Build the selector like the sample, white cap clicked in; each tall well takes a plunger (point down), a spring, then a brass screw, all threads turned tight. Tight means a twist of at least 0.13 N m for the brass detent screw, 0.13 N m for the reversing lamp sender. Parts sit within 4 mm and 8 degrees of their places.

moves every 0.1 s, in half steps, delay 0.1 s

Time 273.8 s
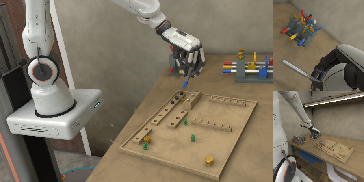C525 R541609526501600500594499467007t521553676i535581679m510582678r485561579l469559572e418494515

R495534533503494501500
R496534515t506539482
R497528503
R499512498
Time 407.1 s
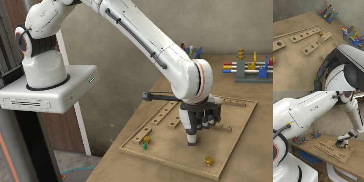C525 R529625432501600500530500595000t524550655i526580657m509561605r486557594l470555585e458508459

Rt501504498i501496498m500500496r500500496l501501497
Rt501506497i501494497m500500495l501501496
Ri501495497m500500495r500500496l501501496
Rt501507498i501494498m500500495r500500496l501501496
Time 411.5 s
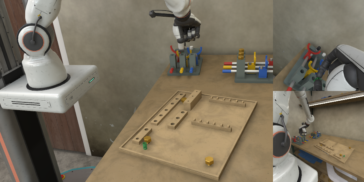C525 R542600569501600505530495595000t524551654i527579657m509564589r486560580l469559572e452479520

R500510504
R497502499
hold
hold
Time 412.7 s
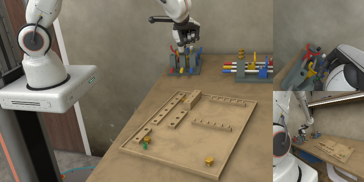C525 R543604570505599509530490595000t524551654i527579657m509564589r486560580l469559572e453480520

R497508499
R497506499
hold
hold
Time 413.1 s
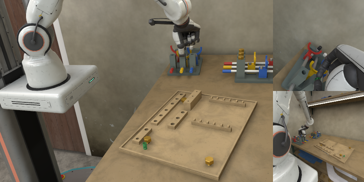C525 R543606570505599509530490595000t524551654i527579657m509564589r486560580l469559572e454481520

R497498499
Rt502505498i500495497r500501499
Rt501502499i500498499r500501500
Rt500499500i501500500r500499500
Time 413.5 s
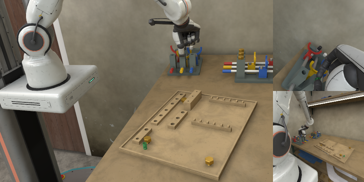C525 R543606570505599509530490595000t525551654i526579657m509564589r486561579l469559572e454481520

Ri501501500r500499500
Rt500498500i500502500
Rt500498500i499502500
Rt500495500i499505500m500500501r500500501l500500501
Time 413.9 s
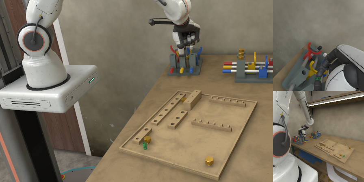C525 R543606570505599509530490595002t524549654i526581657m509564589r486560579l469559572e454481520

Rt500492501i499508500m500499507r500500505l500499502
Rt500492501m500499508r500499505l501497507
Rt500496500i499503499m500500509r500498510l502496507
Rm500500508l501498507
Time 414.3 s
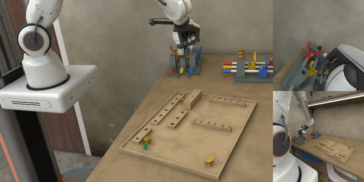C525 R543606570505599509530490595013t524542654i525589657m509563598r486558586l469556578e454481520

Rm500499507r499500505l501499505
Rr499500503l500501504
Rt500500501r500500503l500500503
Rt500501501m500500501r500499502
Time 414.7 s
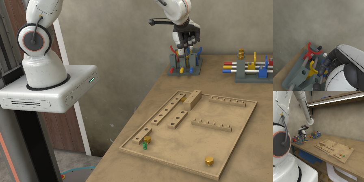C525 R543606570505599509530490595012t524541654i525589656m509561604r486558593l469556584e454481520

hold
hold
Rl501500500
Rt500501500
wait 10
Rt500499500
hold
Rt500499501
hold
hold
hold
hold
hold
R497490499
R499480498
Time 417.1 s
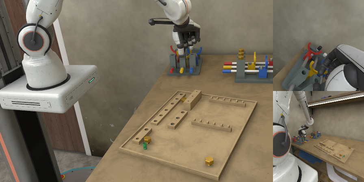C525 R543606570505599509530490595011t524543655i525589656m509561605r486557594l470555584e454480520

R502478490500506500500t500501499
R504484480498514501500t500502499
R506490471496520502500
R509494463495526503500
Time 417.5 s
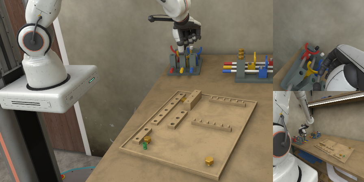C525 R544602568505600508537491592010t524544655i525589656m509561605r486557594l470555584e451478518

R513498457493532503500
R514498454493534503500
R512498450493534503500
R514498449493536503500
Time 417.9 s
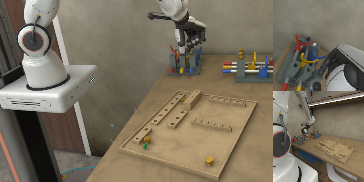C525 R547602556502600502561497579009t524544654i525589656m509561605r486557594l470555584e448476517

R516498449493538503500
R513500448493536503500
R513502448494536505500
R514500449494536505500
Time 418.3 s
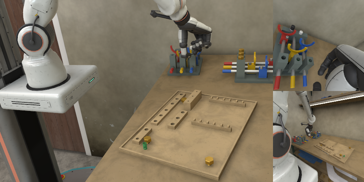C525 R550602546498600499579502561009t524544654i525589656m509561605r486557594l470555584e446475515

R514500449494536505500
R511500448494536505500
R511502447494536505500
R511502447496536506500
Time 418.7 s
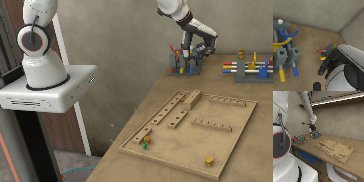C525 R553603535492600497593508536009t524544654i525589656m509561605r486557594l470555584e446475514

R509502447496536506500
R506502446496536506500
R506502446495536504500
R506504446495536504500
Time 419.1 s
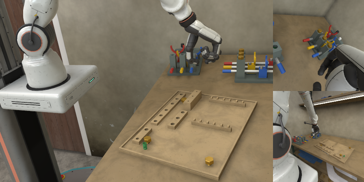C525 R555604523486599500599514509009t524544654i525589656m509561605r486557594l470555584e448476513

R502504448498536505500
R502502446498536505500
R500502447498538505500
R498504448498536505500
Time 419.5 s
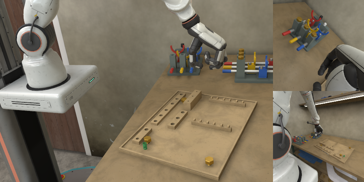C525 R556605512483598504597518482009t524544654i525589656m509561605r486557594l470555584e449477511

R495504447497536503500
R495504447499538503500
R492502449499538503500
R490504450499536503500
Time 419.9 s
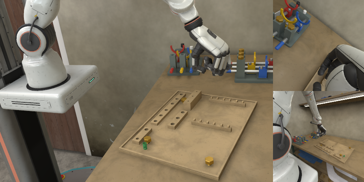C525 R556606501482598511587521455009t524544654i525589656m509561605r486557594l470555584e451478509

R488504450499538503500
R486504451499538503500
R484504450499538503500
R480506452499536503500
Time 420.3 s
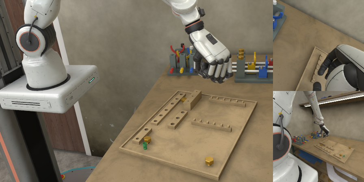C525 R554607491484597517570523432009t524544654i525589656m509561605r486557594l470555584e452479507

R479504455499536503500
R477504455498536501500
R475504454498538501500
R473504455498538501500
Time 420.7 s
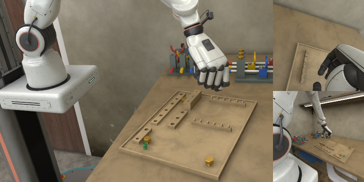C525 R550609481489597521548524416009t524544654i525589656m509561605r486557594l470555584e452479505

R472504458498538501500
R470504459498538501500
R468504460496536502500
R466504461496536502500
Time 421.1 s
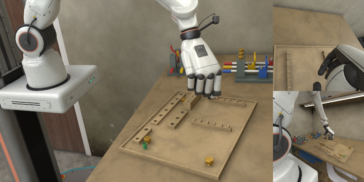C525 R544610472496597523522524405009t524544654i525589656m509561605r486557594l470555584e452479503

R464504461496536502500
R463506462496538502500
R462506465496536502500
R460504466495538503500
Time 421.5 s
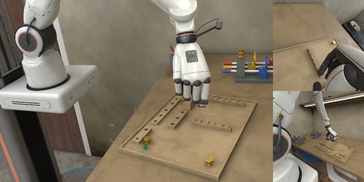C525 R537611464502598522494522403009t524544654i525589656m509561605r486557594l470555584e452479500

R461504467495538503500
R463504468496534502500
R476502480496520502500
hold
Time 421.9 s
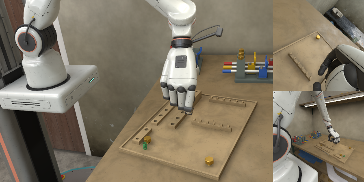C525 R530612456507598518468519407009t524544654i525589656m509561605r486557594l470555584e452480499

hold
hold
R481502487498516501500
R463504473496532502500
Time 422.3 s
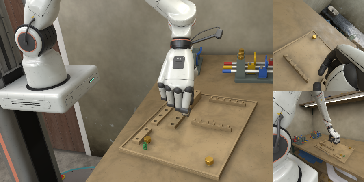C525 R529612456506598517466518408009t524544654i525589656m509561605r486557594l470555584e452480498

R456504467496536502500
R456504467496536502500
R454506468495538504500
R453506471495538504500
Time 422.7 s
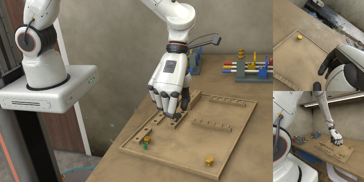C525 R520614449509599512441515421009t524544654i525589656m509561605r486557594l470555584e453481495

R454504473495536504500
R454504473496536506500
R453506471496536506500
R453508471496536506500
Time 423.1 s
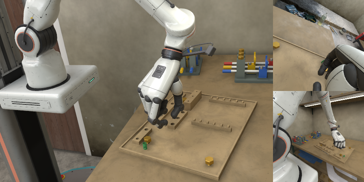C525 R510615442509599506421511440009t524544654i525589656m509561605r486557594l470555584e453483491

R452508472497536508500
R454506473497536508500
R455508474496534506500
R456508476498534505500
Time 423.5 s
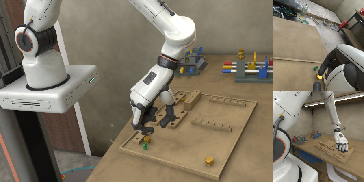C525 R500617435505600502407506464009t524544654i525589656m509561605r486557594l470555584e454485485

R463508477499528507500
R471508480498522505500
R477512489500516504500
R486514493499510503500
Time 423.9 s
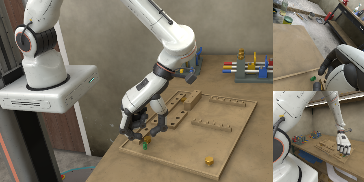C525 R492620431502600500401502484009t524544654i525589656m509561605r486557594l470555584e455488480

hold
R496502500500502500500
hold
hold
